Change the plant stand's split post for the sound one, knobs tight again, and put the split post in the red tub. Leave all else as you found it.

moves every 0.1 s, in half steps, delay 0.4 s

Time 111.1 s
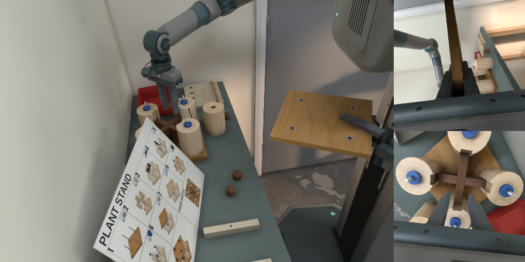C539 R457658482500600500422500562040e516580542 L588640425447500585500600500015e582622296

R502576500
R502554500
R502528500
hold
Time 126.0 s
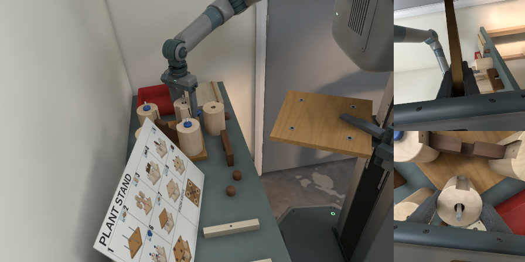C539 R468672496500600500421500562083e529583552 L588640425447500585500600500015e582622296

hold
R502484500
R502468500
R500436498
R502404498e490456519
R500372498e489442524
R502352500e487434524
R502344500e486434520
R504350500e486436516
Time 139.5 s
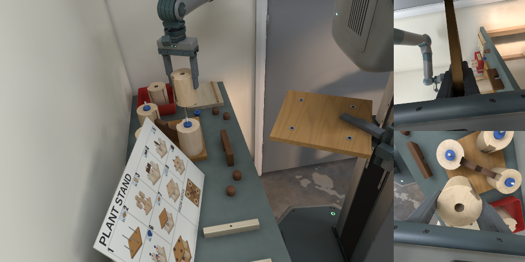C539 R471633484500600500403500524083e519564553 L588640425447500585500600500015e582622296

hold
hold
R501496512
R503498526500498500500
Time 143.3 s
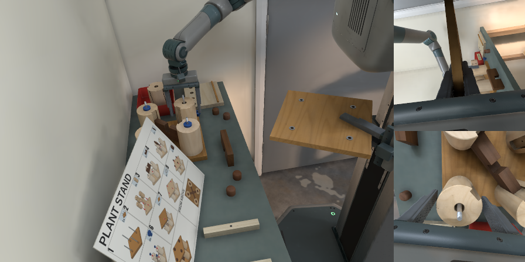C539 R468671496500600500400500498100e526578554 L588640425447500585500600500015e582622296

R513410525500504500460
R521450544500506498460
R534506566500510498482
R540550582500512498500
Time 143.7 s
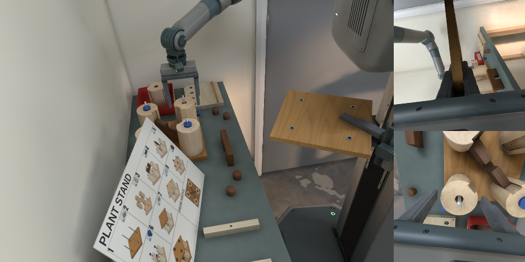C539 R468657497499600500400499498100e527571557 L588640425447500585500600500015e582622296

R543588589500512500500
R541610586500512500500
R532620565500510500500e538532512
R521616540
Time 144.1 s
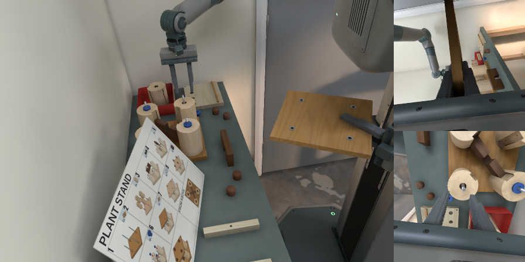C539 R472650504500600500400500502046e533568564 L588640425447500585500600500015e582622296

R510594519
R505566507
R502536502
hold
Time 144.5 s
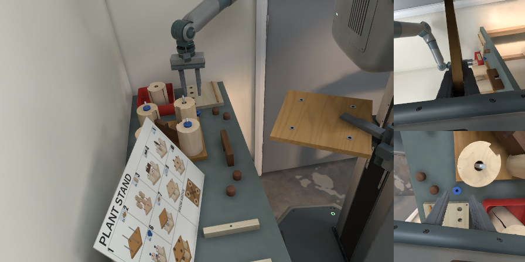C539 R477668517500600500400500508046e540573567 L588640425447500585500600500015e582622296

R502502498
hold
hold
R502506498
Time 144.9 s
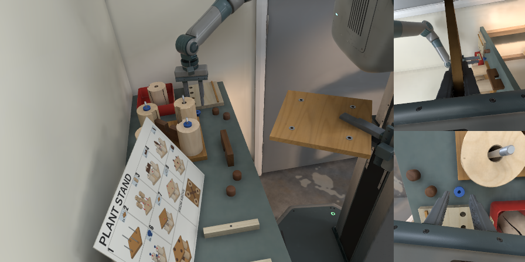C539 R478679519500600500400500509046e540577565 L588640425447500585500600500015e582622296

R502516498
R502534498
R502546500
R502546500
R502536498
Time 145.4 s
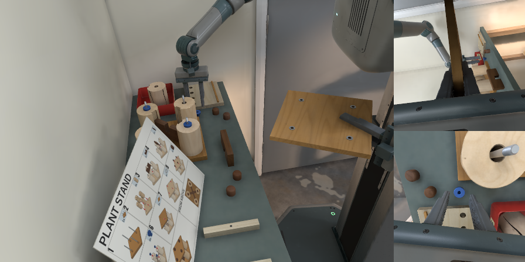C539 R478679518500600500400500509046e540577565 L588640425447500585500600500015e582622296

R502520498
hold
R502502500
R502498500500500502460
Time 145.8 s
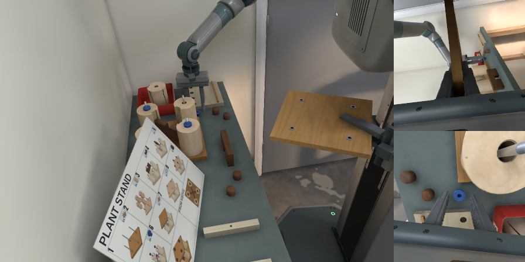C539 R478686518500600500400500509046e540581562 L588640425447500585500600500015e582622296

R502498500500500502460
R502498500500500500469
hold
hold
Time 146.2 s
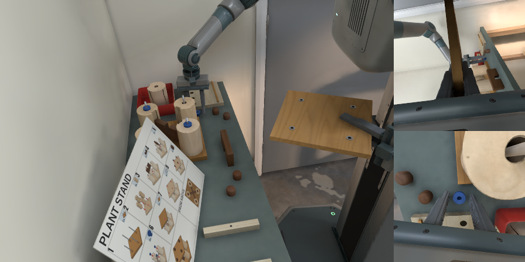C539 R478689518500600500400500509045e540582562 L588640425447500585500600500015e582622296

hold
R502486498
R502472498
R500444500
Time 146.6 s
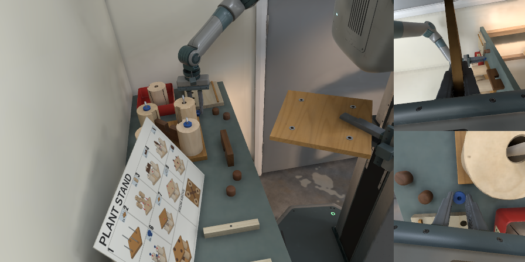C539 R478689518500600500400500509028e540582562 L588640425447500585500600500015e582622296

R500418500
R499388494500504500500
R496370484500510500500e497444523
R488364465500522500500e483446512
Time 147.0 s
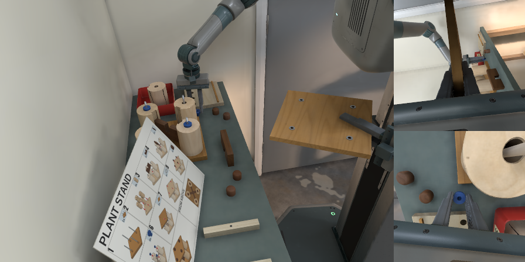C539 R478685518500600500400500509028e540580563 L588640425447500585500600500015e582622296

R477368446500536500500
R467380423500550498500
R459392410500558498500
R457408409500560498500
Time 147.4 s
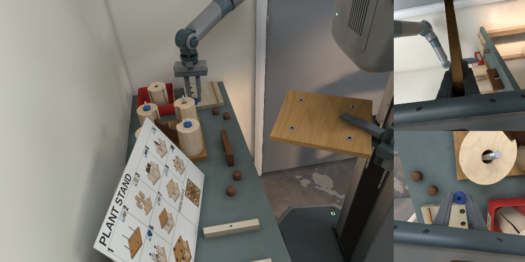C539 R477667517499600500401499514028e540572567 L588640425447500585500600500015e582622296

R461424414500556500500
R472444431500546500500
R480464448500534500500
R490488471500520500500
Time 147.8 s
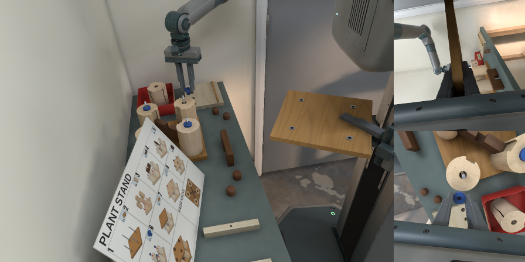C539 R471649504500600500409500542028e531568562 L588640425447500585500600500015e582622296

R496506486500510500500
hold
hold
R502502500
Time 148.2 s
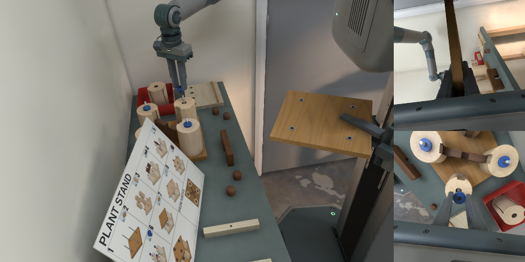C539 R467642494500600500421500561028e524569557 L588640425447500585500600500015e582622296

R502500500
hold
hold
R504500503
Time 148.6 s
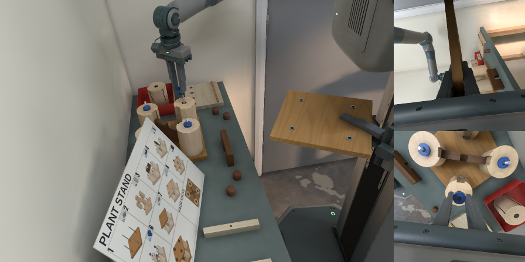C539 R466643494500600500421500562028e524569556 L588640425447500585500600500015e582622296

R509500509
R512502513
R512504513
R509508509
R506514503
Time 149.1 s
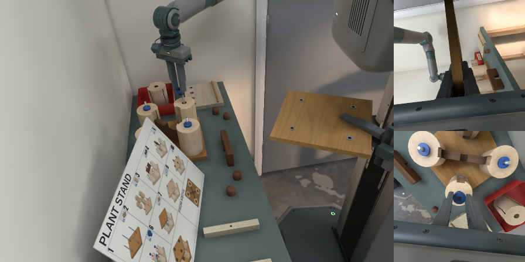C539 R467643494500600500421500562028e525570556 L588640425447500585500600500015e582622296

R504518500
R502522500
R502522500
R502520500
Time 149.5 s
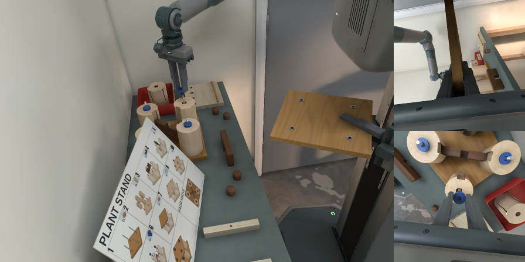C539 R468645496500600500421500562028e526570558 L588640425447500585500600500015e582622296

hold
R502506498
hold
hold
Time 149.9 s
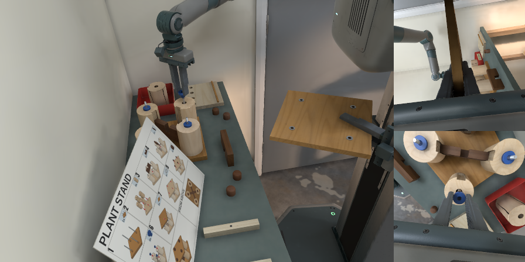C539 R468649496500600500421500562028e527572557 L588640425447500585500600500015e582622296

hold
R502498500500500500514
hold
hold
hold
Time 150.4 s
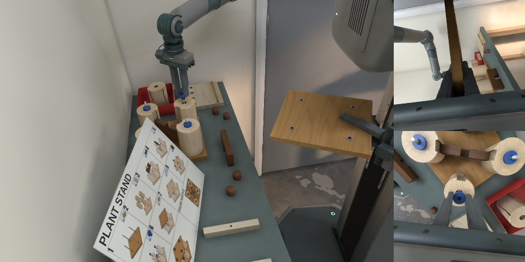C539 R468650496500600500421500562028e527572557 L588640425447500585500600500015e582622296

R502494500
R502486500
R504476498
R509474493500496500500
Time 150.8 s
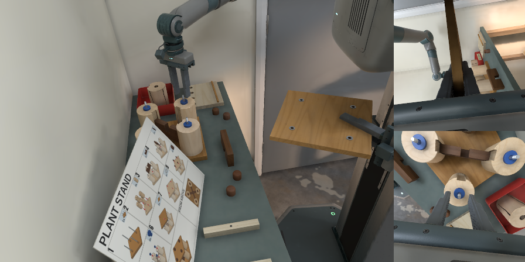C539 R468650496500600500421500562042e527572557 L588640425447500585500600500015e582622296

R518482486500492500497
R536500467500480500500
R556518449500466500500e497510492
R581538424500452500500e494522485
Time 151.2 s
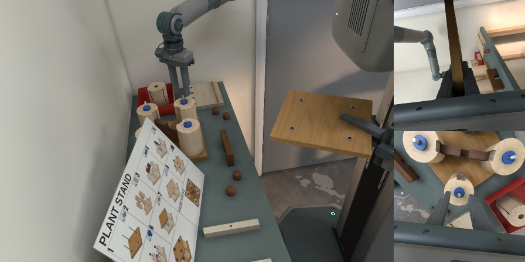C539 R468647496500600500421500562042e526571557 L588640425447500585500600500015e582622296

R598550408500440500500
R611558398500434500500
R612560396500432500500
R611564398500434500500
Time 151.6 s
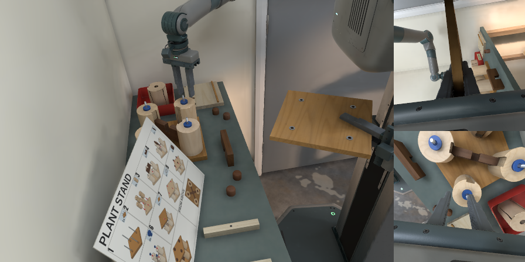C539 R475649489500600500413500549039e526572557 L588640425447500585500600500015e582622296

R603564405500438500500
R584562425500450500500
R562556446498464500500
R537550469
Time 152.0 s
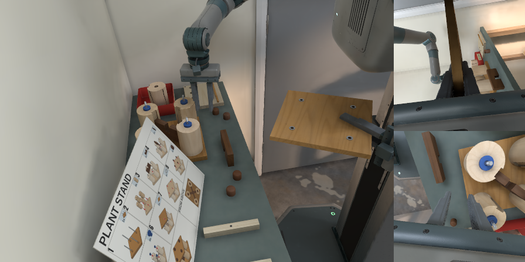C539 R493659473499600500401499514039e524580551 L588640425447500585500600500015e582622296

R516542486
R507528495
R502514500
R502504500500500500500
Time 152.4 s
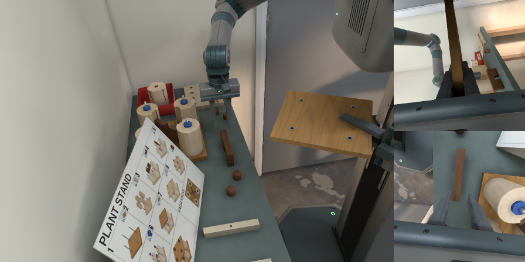C539 R504669463499600500400499490039e523588544 L588640424447500585500600500015e582622296

hold
hold
hold
R502510500
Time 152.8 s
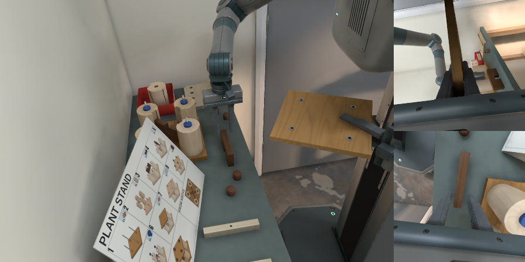C539 R504672462500600500401500489039e524590543 L588640425447500585500600500015e582622296

R500526500
R502554500
R502574500
R502574500
R502560500
R500534500
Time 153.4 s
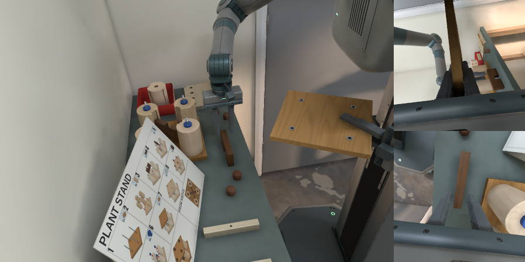C539 R504675462500600500401500489039e525591543 L588640425447500585500600500015e582622296

R502516500
hold
R502500500500500500461
hold
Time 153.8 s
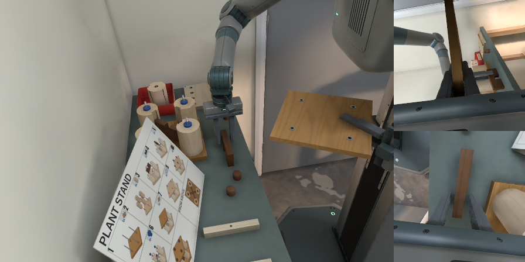C539 R504686462500600500401500489039e527596540 L588640425447500585500600500015e582622296

hold
hold
hold
hold
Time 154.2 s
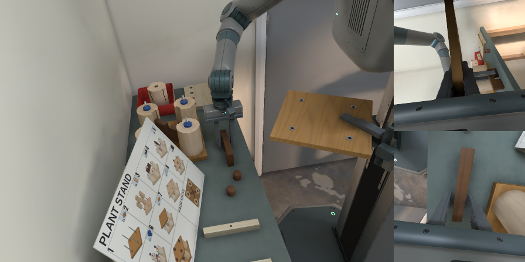C539 R505688462500600500401500489021e527596540 L588640425447500585500600500015e582622296

R502486500
R502470500
R502438500e483468512
R502408500
R502378500
R500358500
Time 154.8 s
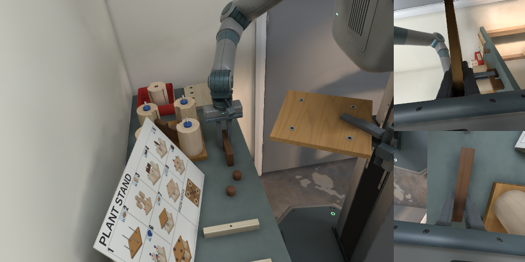C539 R504687462500600500401500489021e527596540 L588640425447500585500600500015e582622296

R491348505500504500500
R473350513500512500500
R445368525500526498500
R416392536500540498500
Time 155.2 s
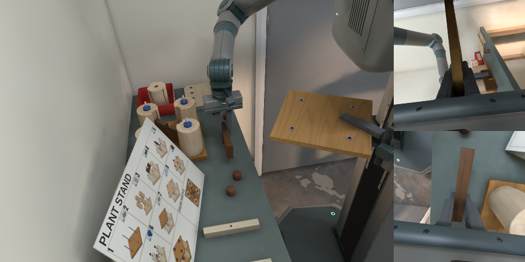C539 R504672462499600500401499489021e523588543 L588640425447500585500600500015e582622296

R387426548500554498500
R370456554500562500500
R360482559500566502500
R358496561500566502500e485484492
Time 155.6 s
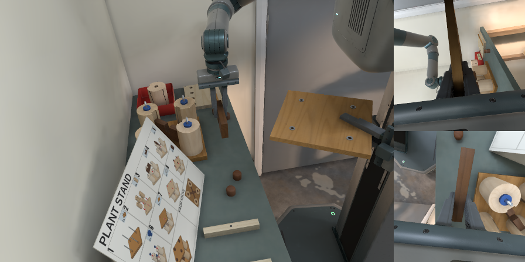C539 R499649464500600500400500497021e519577547 L588640425447500585500600500015e582622296

R366506556500564502500e482490484
R379514551500558502500e479496478
R408522539502544502500
R439530528502530504500
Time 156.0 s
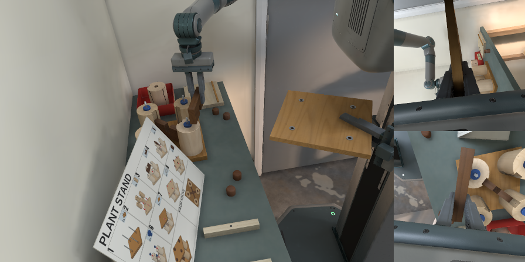C539 R478642473501600500405501531021e517572548 L588640425447500585500600500015e582622296

R467534514
R489534505
R498524500
hold
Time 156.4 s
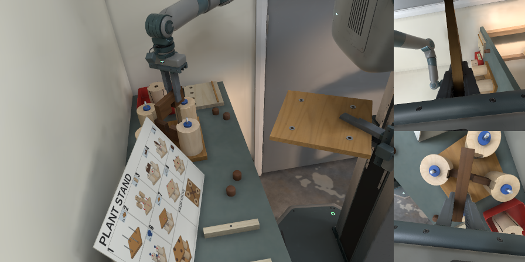C539 R459645481501600500419501558021e514572544 L588640425447500585500600500015e582622296

R502502500
hold
hold
R502504498494500503500
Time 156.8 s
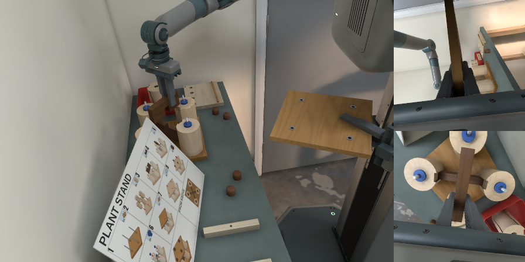C539 R457650482500600500421500562021e515574543 L588640425447500585500600500015e582622296

R502510498491500507500
R502516498
R502518500
R502512502
R504508503
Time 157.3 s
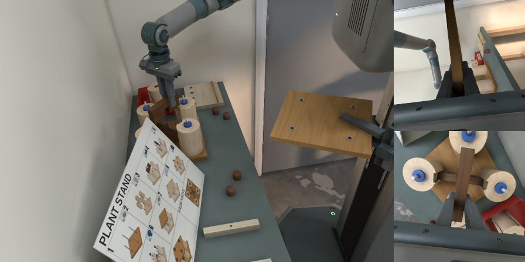C539 R456651482499600499421500562021e516575544 L588640425447500585500600500015e582622296

R504504502502500498500
R504504502503500496500
R502508498505500495500
R502510498507500495500
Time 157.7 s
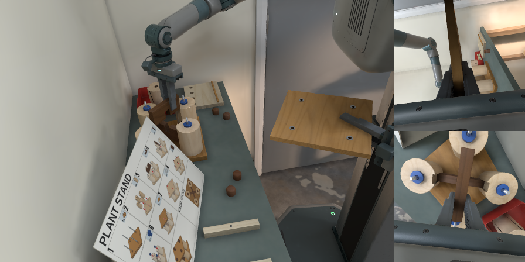C539 R456654482497600496421500562021e517577545 L588640425447500585500600500015e582622296

R502510498
hold
hold
hold
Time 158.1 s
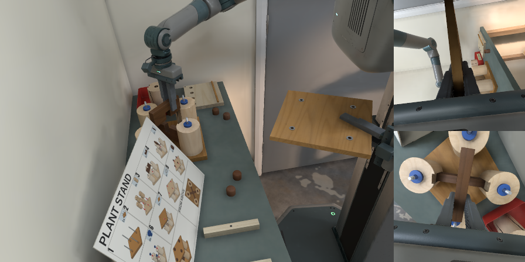C539 R457655482499600498421500562021e516577543 L588640425447500585500600500015e582622296

R502510500
R502524500
R502544500
R502556500
R502564500
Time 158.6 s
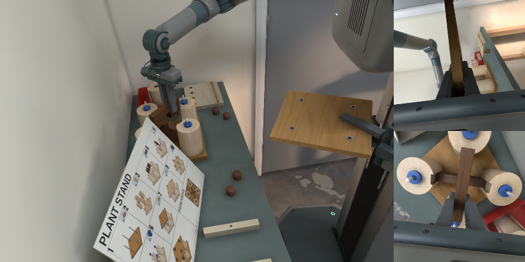C539 R457656482500600500421500562021e515577542 L588640425447500585500600500015e582622296

R502566498
R502564500
R502558500
R502548500
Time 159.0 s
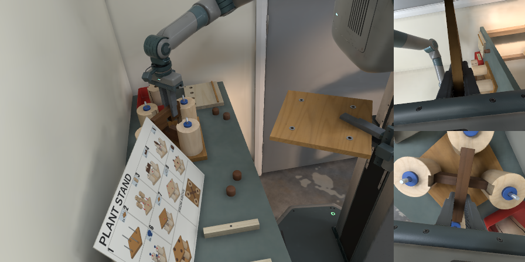C539 R456664482500600500421500562021e516581540 L588640425447500585500600500015e582622296

R502538500
R502522500e499506492
Re498500496
hold
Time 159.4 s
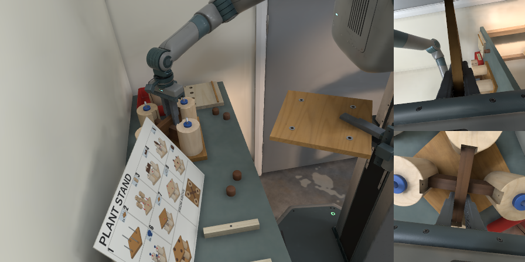C539 R457674482500600500421500562021e517586538 L588640425447500585500600500015e582622296

hold
R502498500
L502496500
R502500500500500500519
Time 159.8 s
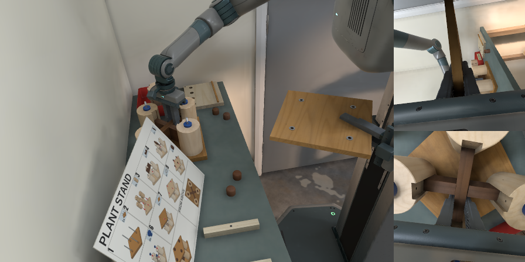C539 R456678482500600500421500562021e517587537 L588640425447500585500600500015e582622296

hold
hold
hold
R502492500
R502482500
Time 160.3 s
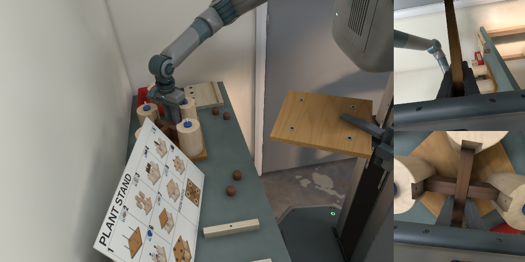C539 R456678482500600500421500562040e517587537 L588640425447500585500600500015e582622296

R502460500
R502434500
R502406500
R500380500
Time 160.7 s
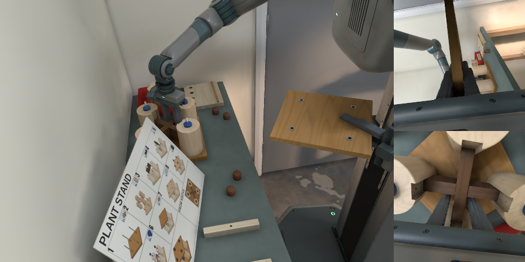C539 R457678482500600500421500562040e517587537 L588640425447500585500600500015e582622296

R502364500500500500520
R502356500e485432526
R500354496
R497354494
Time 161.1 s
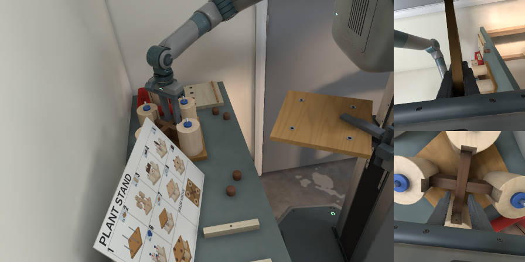C539 R456665482500600500421500562040e516582540 L588640425447500585500600500015e582622296

R495360491
R497374488
R497400490
R499428494
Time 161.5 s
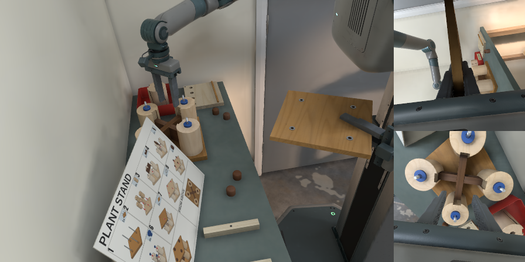C539 R456642481499600500421499562060e514571544 L588640425447500585500600500015e582622296

R500454496
hold
hold
hold
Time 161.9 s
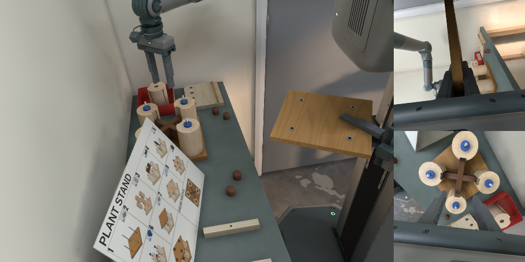C539 R455625480499600500421499562060e511563544 L588640425447500585500600500015e582622296

hold
L496496502
L489496505
L473496513502496504500
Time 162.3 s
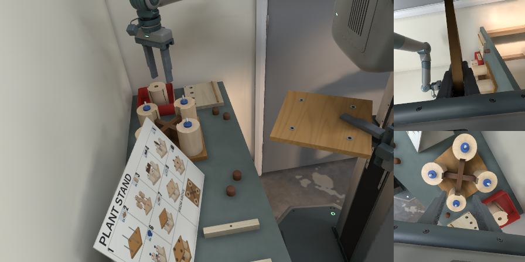C539 R455622480500600500421500562060e510562544 L588640425447500585500600500015e582622296

L458496521502494504500
L437496530502490504500
L420496538502490504500e471516528
L407496543502488504500e464520537
L397494547502486504500e459522541
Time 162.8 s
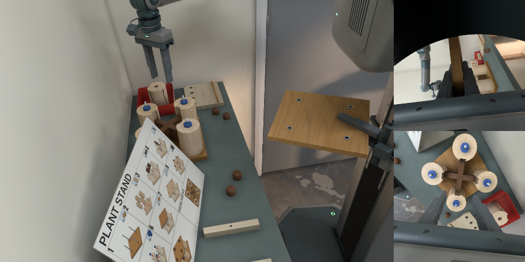C539 R455622480500600500421500562060e510562544 L585640426446500584500600500015e581622297

L393494549500486504500e459522545
L391494549500486504500e458522549
L393494549500486504500e456522552
L391496549502486504500e456522554
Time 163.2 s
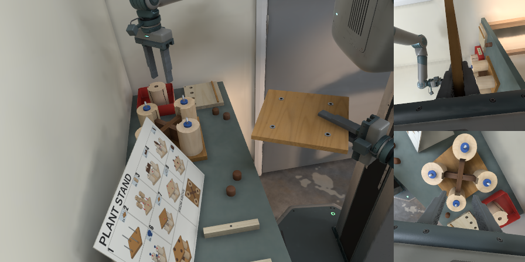C539 R455622480500600500421500562060e510562544 L571640433441500581501600500015e577625302

L391494549502486504500e455520558
R502496500 L391496549502486504500e455518560
L391494549500484504500e453516562
L391494549500484504500e453514564
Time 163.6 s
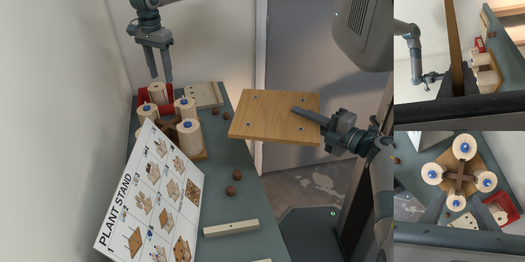C539 R455622480500600500421500562060e510562544 L553640441435500576501600500015e570629310

L391494549500484504500e451512564
L391494549500486504500e451510564
L391496549500486504500e451508564
L391494549500486504500e452504566
